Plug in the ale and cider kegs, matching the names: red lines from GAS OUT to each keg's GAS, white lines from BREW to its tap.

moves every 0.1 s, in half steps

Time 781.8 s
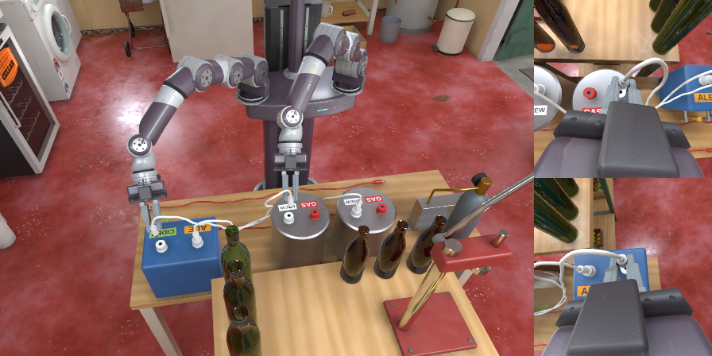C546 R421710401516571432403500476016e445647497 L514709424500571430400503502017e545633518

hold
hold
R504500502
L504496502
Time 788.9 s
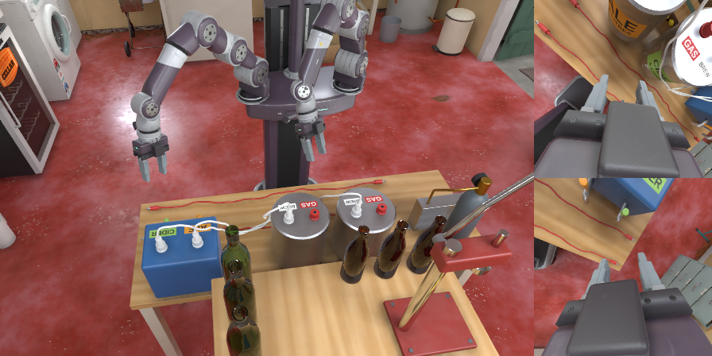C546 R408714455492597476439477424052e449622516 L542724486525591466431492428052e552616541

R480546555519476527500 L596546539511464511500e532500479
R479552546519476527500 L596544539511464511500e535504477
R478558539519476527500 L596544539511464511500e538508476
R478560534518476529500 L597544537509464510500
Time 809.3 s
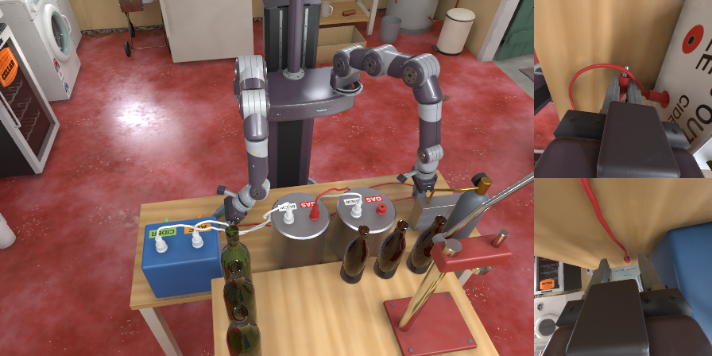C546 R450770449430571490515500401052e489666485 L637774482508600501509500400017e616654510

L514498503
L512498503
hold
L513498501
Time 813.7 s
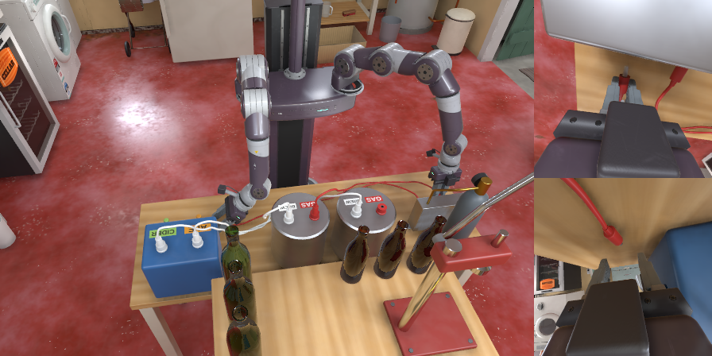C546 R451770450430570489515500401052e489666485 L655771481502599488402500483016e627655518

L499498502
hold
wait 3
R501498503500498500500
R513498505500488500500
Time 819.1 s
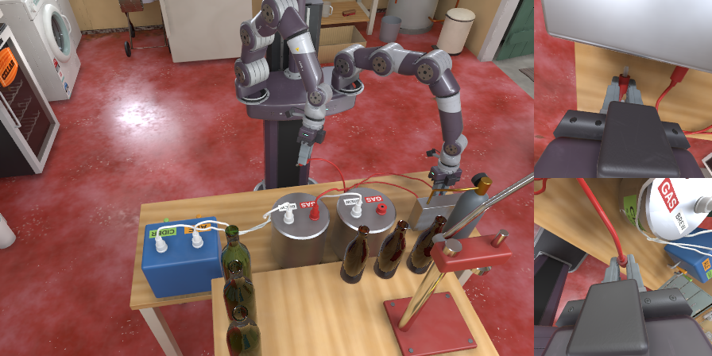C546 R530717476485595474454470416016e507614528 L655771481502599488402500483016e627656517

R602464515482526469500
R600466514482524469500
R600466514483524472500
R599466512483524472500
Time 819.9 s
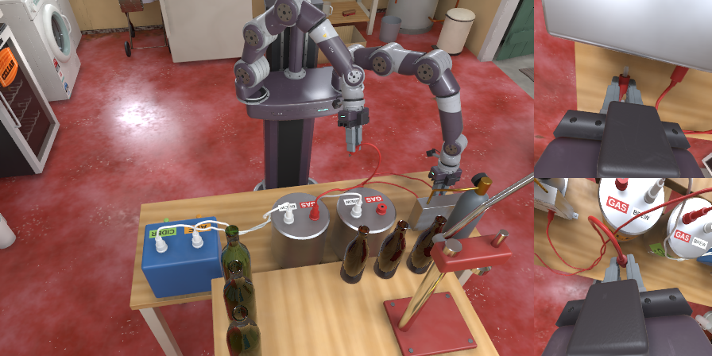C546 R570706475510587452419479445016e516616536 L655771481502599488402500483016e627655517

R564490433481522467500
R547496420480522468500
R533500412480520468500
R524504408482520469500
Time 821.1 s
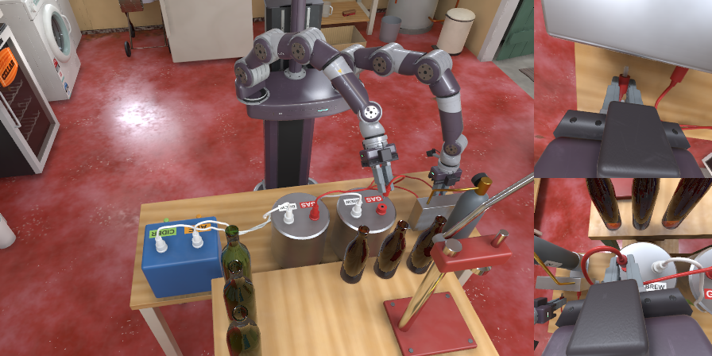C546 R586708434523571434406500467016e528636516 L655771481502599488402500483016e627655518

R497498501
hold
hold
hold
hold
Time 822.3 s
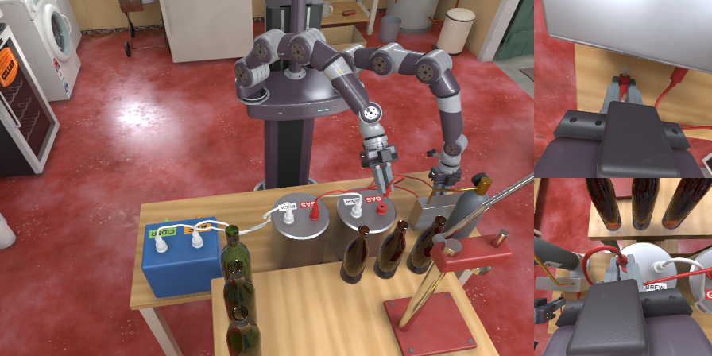C546 R586709434523571433405500467016e528637515 L656771481502599488401500483016e628656517

R499536497496500499500 L511498478498504499500
R499532497 L506496481499502497500
R497518501 L500496489
L500496496
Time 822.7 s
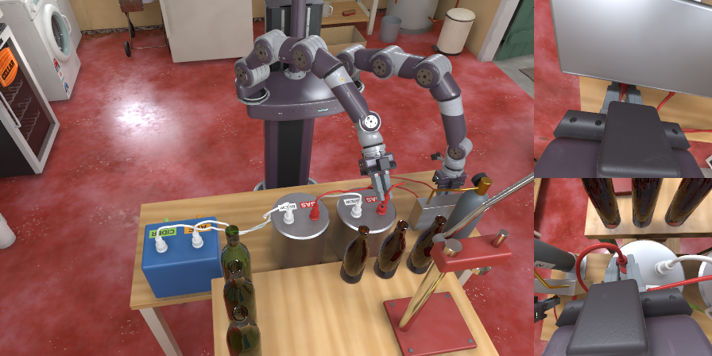C546 R586716433524570432405500467016e529641514 L658771477502599488401501485016e627658516

hold
R497498503
hold
hold
L497496503
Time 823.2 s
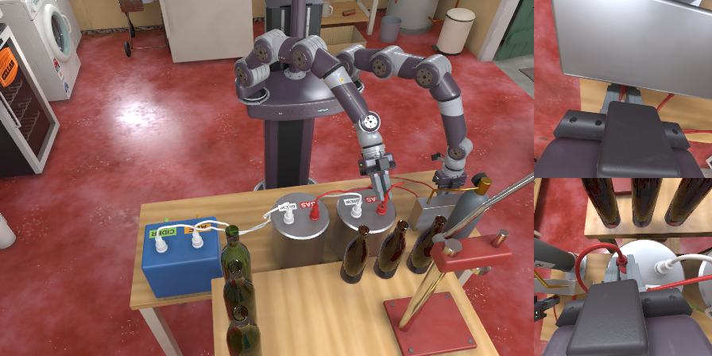C546 R586716433524570432405500467016e529641514 L658771476503599488401501485016e627658516

hold
hold
hold
R497500503 L501496498
R497504503 L500496494
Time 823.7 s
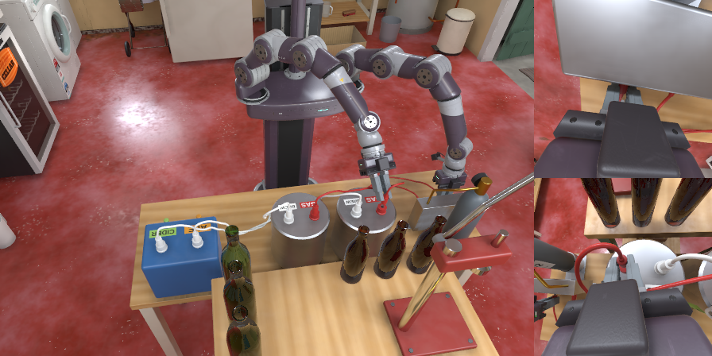C546 R586716433524570432405500467016e529641514 L658771476503599488401501485016e627658516

R499510502e507504494 L500496489e498506499
R499516502 L500498485e498512495
L500498489e498510495
R497504503 Le499504497
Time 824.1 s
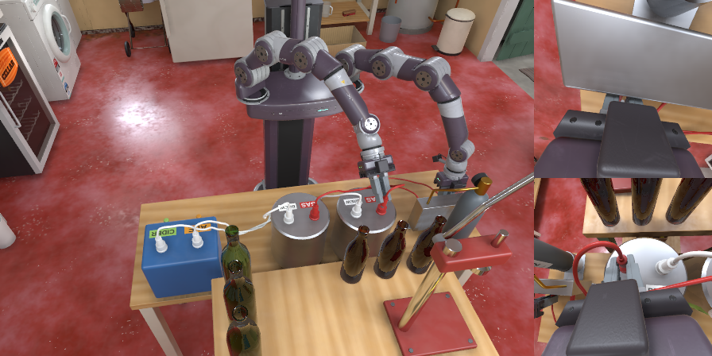C546 R586718433524569432405500467016e530642513 L658771474502599489401501485016e627660515

hold
hold
R497512503 L500496489
R497522503 L501496481
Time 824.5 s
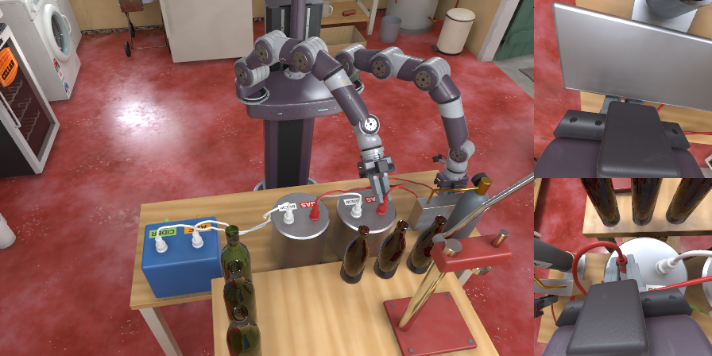C546 R586719433524569432405500467016e530643513 L658771473502599489401501485016e627660515

R497530501 L503496475
R497528503 L503496477
R497528501 L503496477
R499522502 L503496482
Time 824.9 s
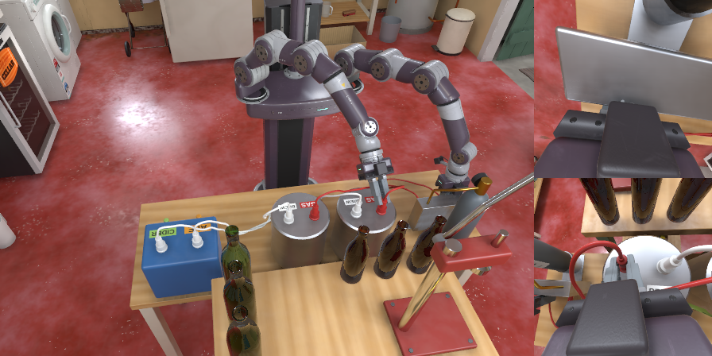C546 R586721433524568431405500468016e530645513 L659771471502599490401501485016e627663514

R497506501 L500496496
R497496501 L499496504
R497494501 L498496506
hold
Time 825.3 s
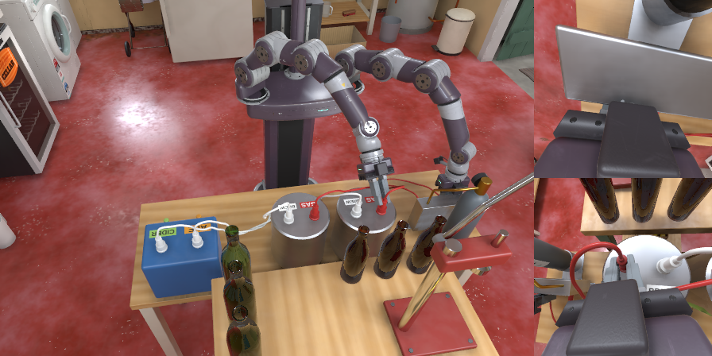C546 R586721433524570433406500467016e530644513 L659771471503599488401501485016e627661514

hold
R497494501498500499520 L499496504500500500520
hold
hold
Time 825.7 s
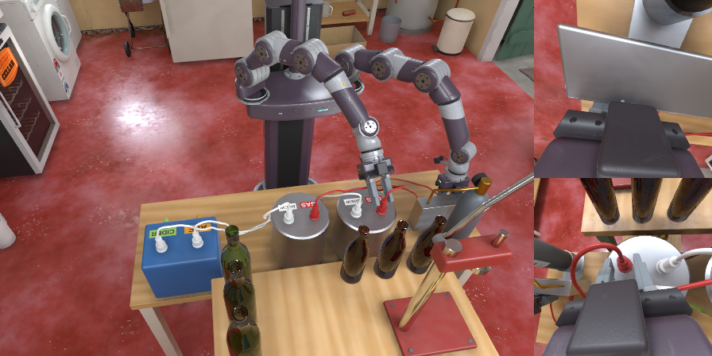C546 R586721433524570432406500467036e530644513 L659771472502599488401501485036e627661514

hold
R496494505 L497494503
R490474526 L497474507
R482450549 L494452510
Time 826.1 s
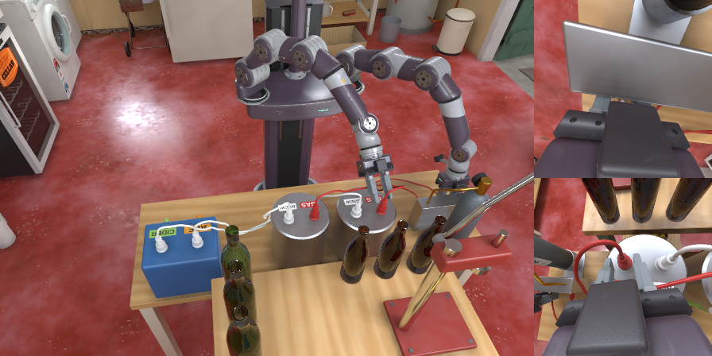C546 R585718436524569432406501467036e529642515 L659768472503599488401501485036e626659515

R477440562 L481448510
R476446566500500500510 L465460506
R479458569 L447480498
R481468574502502501516 L434492493
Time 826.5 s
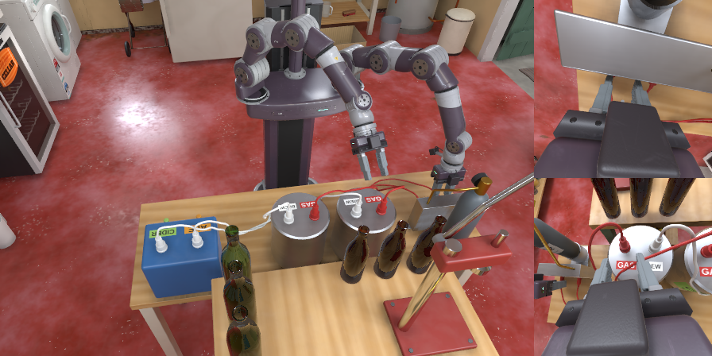C546 R581707450525569432406501467060e523630525 L651762473503599488401501485036e622651516

R483478579 L426498490
R482484583501500503516 L428500491
R483488586 L441508491
R484492588500500500516 L459516490
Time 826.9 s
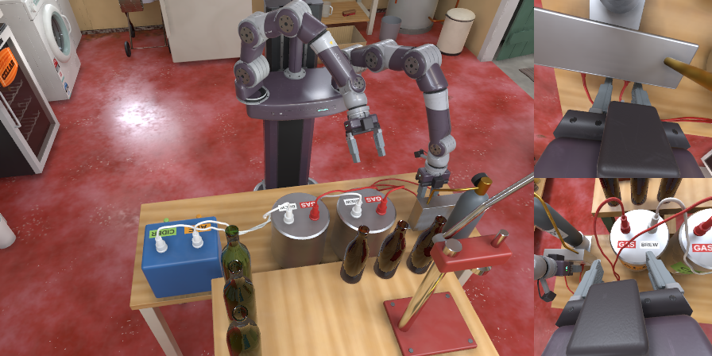C546 R578704466524569432406500467092e518624535 L638763470503599489401501485036e615648512

R486494589 L478530489
R487496581 L494536489
R490496552 L499532493
L499524497
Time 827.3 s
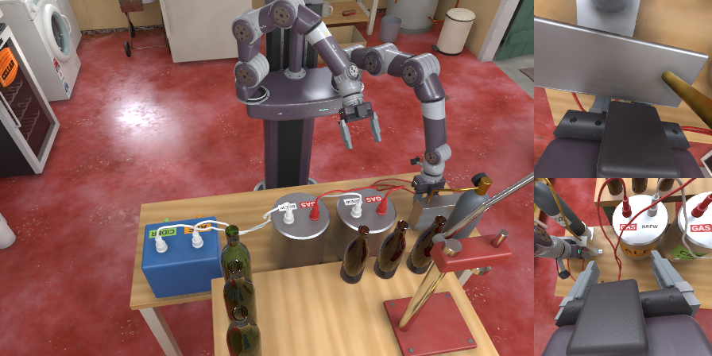C546 R576703480524569432406501467094e513621544 L636770469502599489401501485036e615654509

R496500505 L497512501
hold
hold
hold
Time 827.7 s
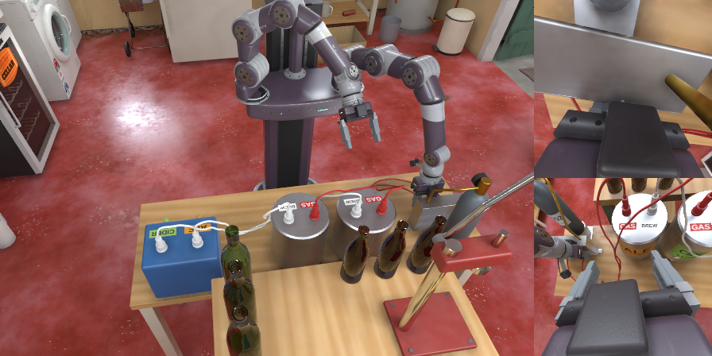C546 R576704480524569432406501467094e513621544 L636771469503599489401501485036e615655509

hold
L500498500498500499464
hold
hold
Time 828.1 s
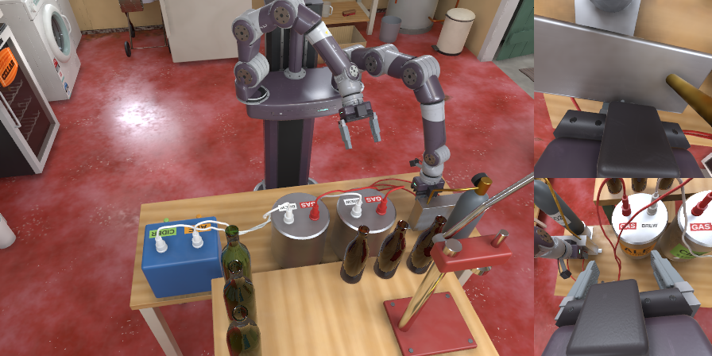C546 R576704480524569432406501467094e513621544 L636771469503599488401501485017e615655509

hold
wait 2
L499498491
L500498483
L500498483
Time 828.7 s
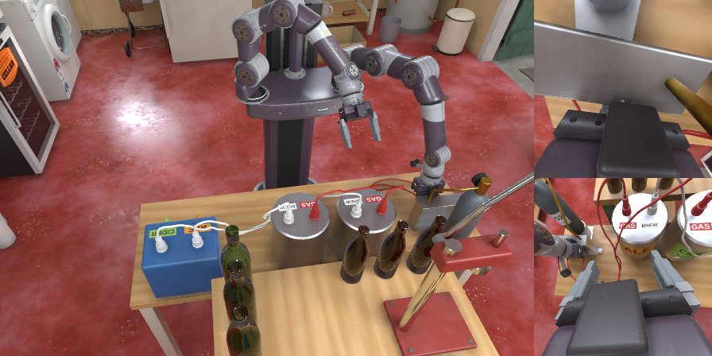C546 R576703480524569432406501467094e513621544 L636771468502599489401501485017e615656508

hold
L500498496
L499498504
hold
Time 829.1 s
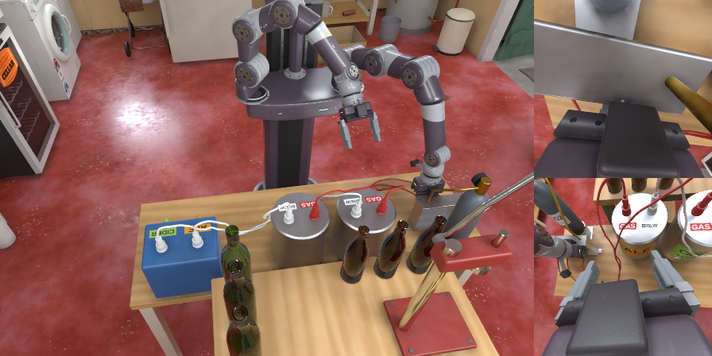C546 R576704480524569432406501467094e513621544 L637771468503599488401501485017e615655509

hold
L497498503
hold
L497498503500500500519
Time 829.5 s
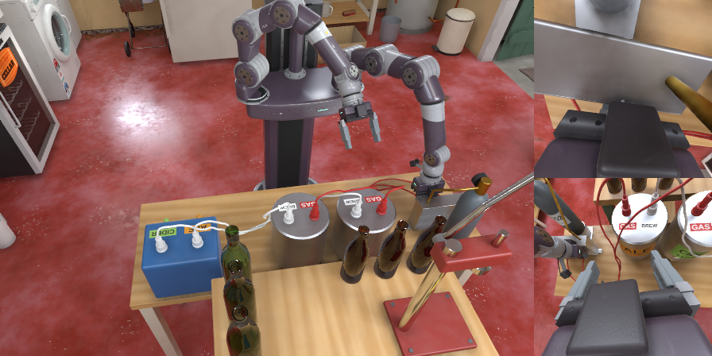C546 R576704480524569432406501467094e513621544 L637771468503599488401501485017e615655509

hold
hold
hold
L499490502
L497460507
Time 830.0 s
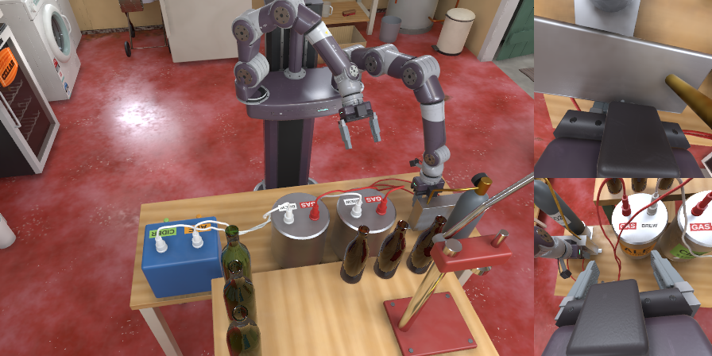C546 R576704480524569432406501467094e513621544 L636771469503599488401501485036e615655509

L496428516500500500513
L495414528
L493416538500500500527
L492422546
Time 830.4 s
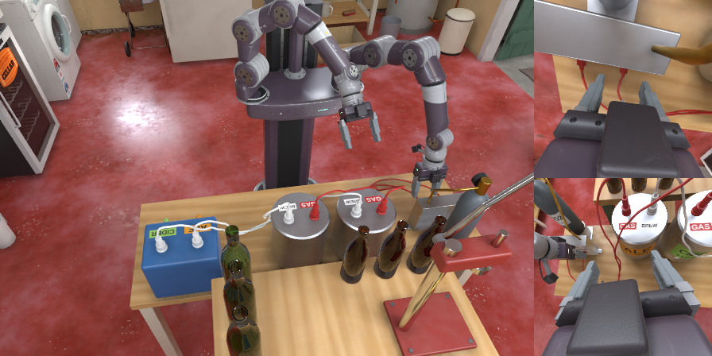C546 R576704480524569432406501467094e513621544 L636755473503599487401501485071e613641515

L489426554502500501523
L490426558
L490430556
L492456536
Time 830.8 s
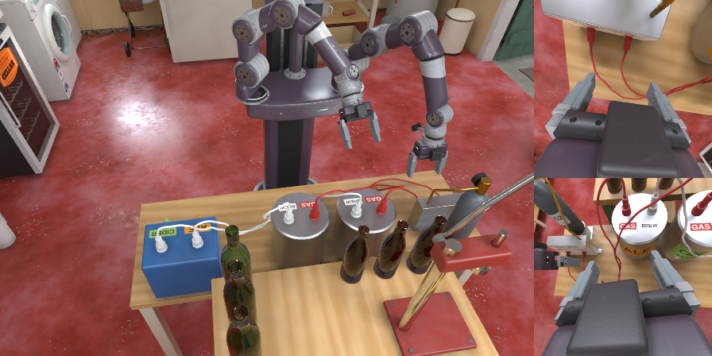C546 R576704480524569432406501467094e513621544 L634741484503599487401501485094e609626526

L496482516
hold
hold
hold
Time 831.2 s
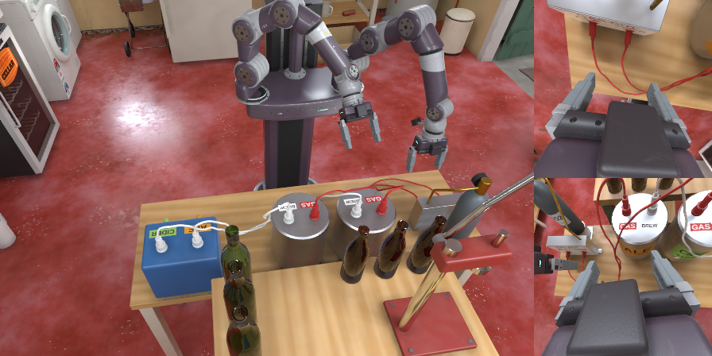C546 R576704480524569432406501467094e513621544 L634739486503599488401501485094e608625527

hold
hold
hold
hold
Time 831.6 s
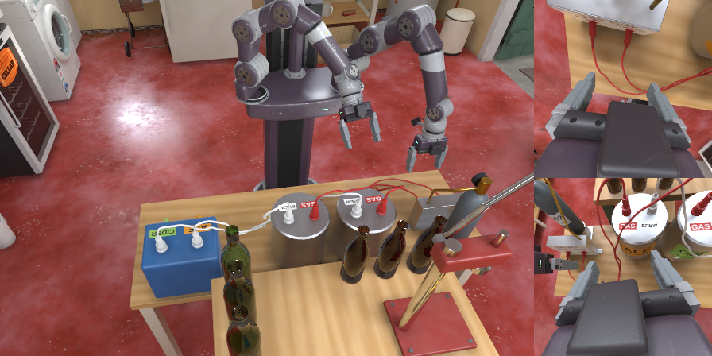C546 R576704480524569432406501467094e513621544 L634739486503599488401501485094e608625527

hold
hold
hold
hold
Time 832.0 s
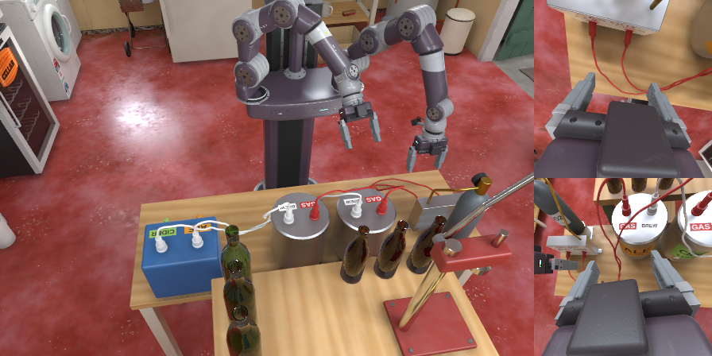C546 R576704480524569432406501467094e513621544 L634739486503599488401501485094e608625527

hold
hold
hold
hold
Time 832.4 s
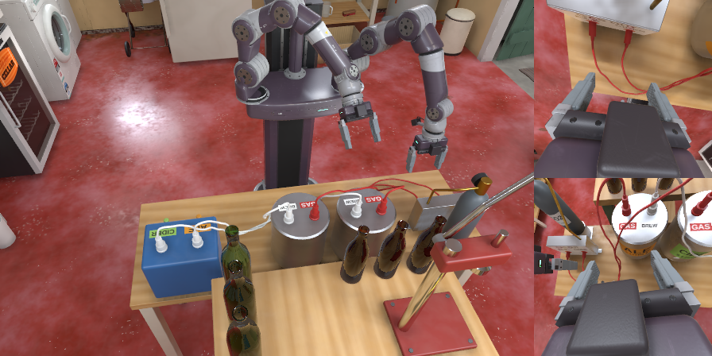C546 R576704480524569432406501467094e513621544 L634739486503599488401501485094e608625527

done
